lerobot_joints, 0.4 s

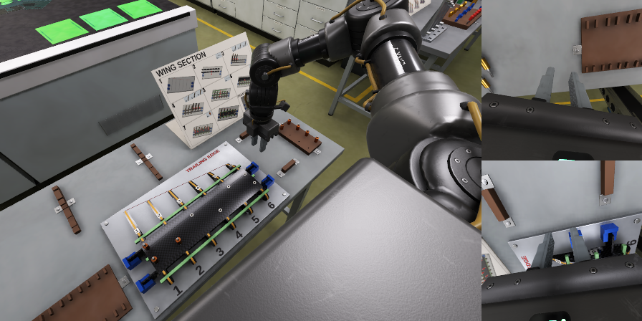R joints 96 54 -123 101 -62 -1 42, 476 -424 931, -1 1 -100, -100 -6 1, 28. L joints 95 72 -111 123 -76 -7 -57, 371 448 973, 0 0 -100, -29 -96 0, 26. Torso joints 830. Base. Camera 108 -48 1519, 48 -39 -79, -63 -78 0
{"right_j1.pos": 96.5, "right_j2.pos": 54.0, "right_j3.pos": -122.9, "right_j4.pos": 100.9, "right_j5.pos": -62.2, "right_j6.pos": -0.8, "right_j7.pos": 41.9, "right_grip.pos": 26, "left_j1.pos": 95.4, "left_j2.pos": 72.1, "left_j3.pos": -110.7, "left_j4.pos": 123.1, "left_j5.pos": -76.0, "left_j6.pos": -7.1, "left_j7.pos": -57.1, "left_grip.pos": 23, "t1.pos": 830.2, "forward.pos": 0.0, "left.pos": 0.0, "turn_left.pos": 0.0}

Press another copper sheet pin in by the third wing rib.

{"right_j1.pos": 95.6, "right_j2.pos": 57.0, "right_j3.pos": -124.3, "right_j4.pos": 81.4, "right_j5.pos": -61.0, "right_j6.pos": 7.3, "right_j7.pos": 21.8, "right_grip.pos": 26, "left_j1.pos": 95.4, "left_j2.pos": 72.0, "left_j3.pos": -110.7, "left_j4.pos": 123.1, "left_j5.pos": -76.0, "left_j6.pos": -7.1, "left_j7.pos": -57.0, "left_grip.pos": 23, "t1.pos": 830.2, "forward.pos": 0.0, "left.pos": 0.0, "turn_left.pos": 0.0}
